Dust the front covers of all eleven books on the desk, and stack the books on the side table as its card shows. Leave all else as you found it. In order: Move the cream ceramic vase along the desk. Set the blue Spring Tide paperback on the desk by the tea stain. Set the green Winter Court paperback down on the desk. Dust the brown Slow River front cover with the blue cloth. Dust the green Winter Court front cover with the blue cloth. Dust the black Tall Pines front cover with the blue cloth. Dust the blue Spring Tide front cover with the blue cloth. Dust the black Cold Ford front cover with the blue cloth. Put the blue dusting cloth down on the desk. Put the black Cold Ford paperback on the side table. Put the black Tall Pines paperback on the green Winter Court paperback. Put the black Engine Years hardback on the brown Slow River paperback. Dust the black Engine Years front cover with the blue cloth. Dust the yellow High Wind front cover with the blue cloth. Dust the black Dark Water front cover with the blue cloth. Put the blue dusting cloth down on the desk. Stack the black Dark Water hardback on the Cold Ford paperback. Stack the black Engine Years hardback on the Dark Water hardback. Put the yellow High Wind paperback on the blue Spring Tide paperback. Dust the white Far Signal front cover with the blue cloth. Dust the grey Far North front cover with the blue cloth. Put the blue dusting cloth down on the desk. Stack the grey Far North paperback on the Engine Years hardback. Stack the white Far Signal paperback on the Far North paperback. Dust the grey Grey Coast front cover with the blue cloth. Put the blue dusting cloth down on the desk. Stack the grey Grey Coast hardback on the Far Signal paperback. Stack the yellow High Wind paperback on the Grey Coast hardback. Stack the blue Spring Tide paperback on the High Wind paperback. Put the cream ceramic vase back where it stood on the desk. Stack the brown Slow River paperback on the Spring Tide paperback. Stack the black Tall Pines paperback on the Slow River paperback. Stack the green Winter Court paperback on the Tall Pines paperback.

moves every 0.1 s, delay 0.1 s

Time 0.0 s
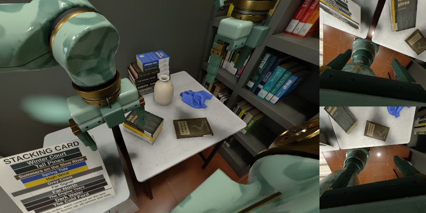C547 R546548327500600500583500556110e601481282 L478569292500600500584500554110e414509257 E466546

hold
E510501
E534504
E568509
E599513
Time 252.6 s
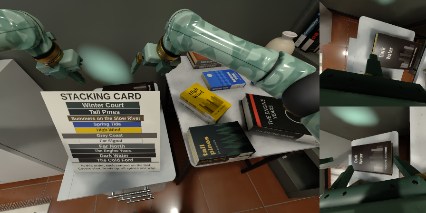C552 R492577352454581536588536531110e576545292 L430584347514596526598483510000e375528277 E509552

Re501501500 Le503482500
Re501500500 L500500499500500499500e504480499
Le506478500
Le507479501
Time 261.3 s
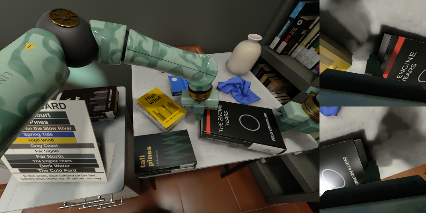C552 R602604303482598504595518476000e635544232 L540605318519598495595481477000e461527309 E509552

R468461514500498503500 L484460507499499498500
R460460519e490487533 L476459511499498498500
R453465523501498502500 L469464514499497498500
R448472526501498502500 L464472516
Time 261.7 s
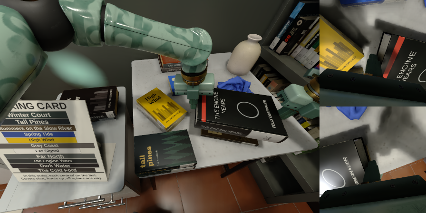C552 R594590308482598504596519478000e634540240 L531591322519598496596481478000e451518310 E509552

R445483528501497502500 L461483517498498498500e463493499
R443491529501497502500 L460491519498497498500e462498498
R443495528501497502500 L460496518499497498500e464501497
R446496526 L462496517
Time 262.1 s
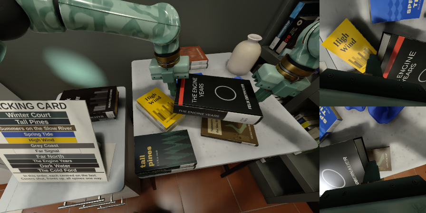C552 R576584320482598503596518481000e625537258 L513584331519598497596481481000e435514310 E509552

R456496519501498503500 L473496512499498498500
R468496512 L485496506
R480496506 L498496501
hold
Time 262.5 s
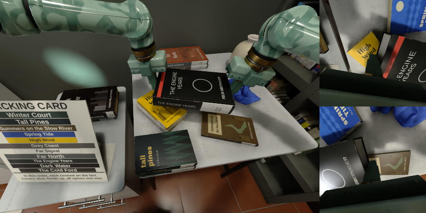C552 R561584329482598502597518483000e615537270 L498585338519598497597481484000e423516308 E509552

hold
hold
hold
B500501502
B499503504
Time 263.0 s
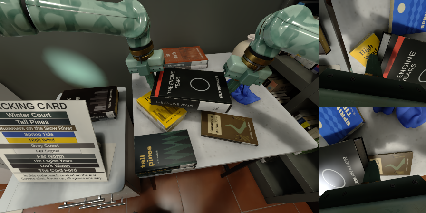C552 R560584329482598502597518483000e614537271 L497585339518598497597481484000e423516308 E509552

B499505506
B499507508
L508495496 B498508509
B498508511
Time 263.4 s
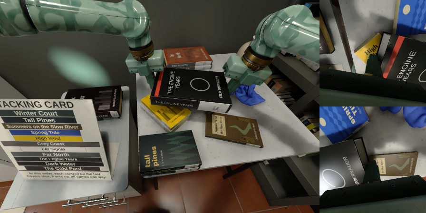C552 R560584329482598502597519484000e615537271 L497585339518598497597481484000e424516308 E509552

B498509512
B498510512
B497511512
B497510513
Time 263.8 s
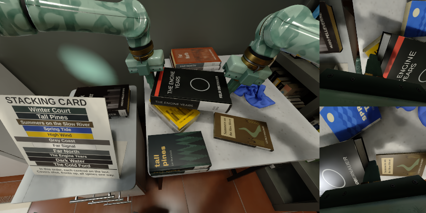C552 R560584329482598502597519484000e615537271 L497585339518598497597481484000e424516308 E509552

B498510513
B498509512
B498508510
B498507508
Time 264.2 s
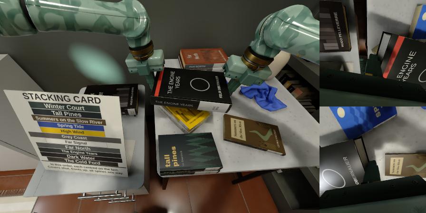C552 R560584329482598502597518484000e615537271 L497585339519598497597481484000e424516308 E509552

B499506507
B499504505
B500502503
R491496499
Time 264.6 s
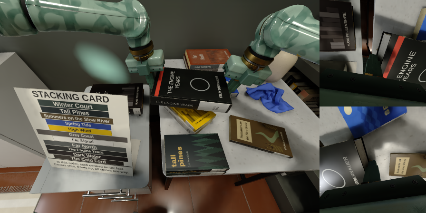C552 R560584329482598502597518484000e615537271 L497585339519598497597481484000e423516308 E509552

B500501502
B499503504
B499505505
B499506507
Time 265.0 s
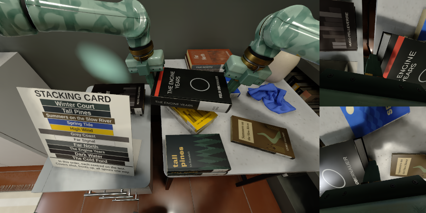C552 R560584329482598502597519484000e615537271 L497585339518598497597481484000e423516308 E509552

B498507509
B498508510
B498509511
B498510512
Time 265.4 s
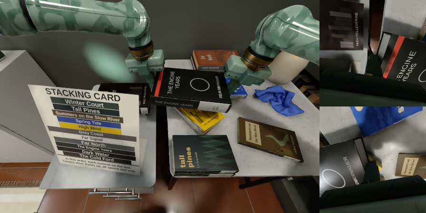C552 R560584329482598503597518484000e615537271 L497585339518598497597481484000e424516309 E509552

B497510513
B497510513
B498510513
B498510512
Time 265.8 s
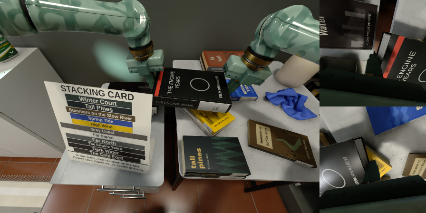C552 R560584329482598503597518484000e615537271 L497585339518598497597481484000e424516309 E509552

B498509511
B498508510
B498507509
B499506507
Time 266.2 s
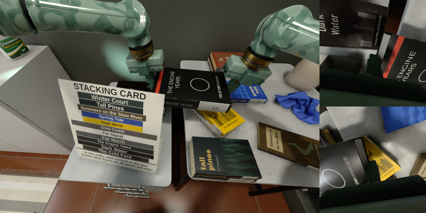C552 R560584329482598503597518484000e615537271 L497585339518598497597481484000e423516309 E509552

B499504505
B499502503
hold
hold
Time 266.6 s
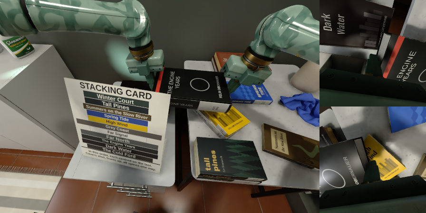C552 R560584329482598503597518484000e615537271 L497585339518598497597481484000e423516308 E509552

hold
R485498503 L503498498
R478500506501499502500 L496500501
R467505513501498502500 L484505507499499497500
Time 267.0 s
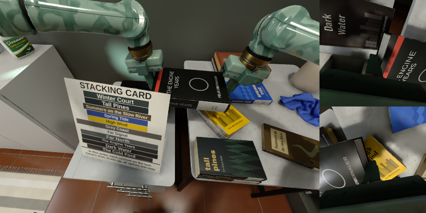C552 R559585331482598503597519484000e614537272 L495585340518598497597481485000e422516308 E509552

R457509519501498503500 L475509512499498497500
R450511522501498503500 L468512515500498498500
R448511523501498502500 L466512515500498498500
R447511523501498502500 L466512516
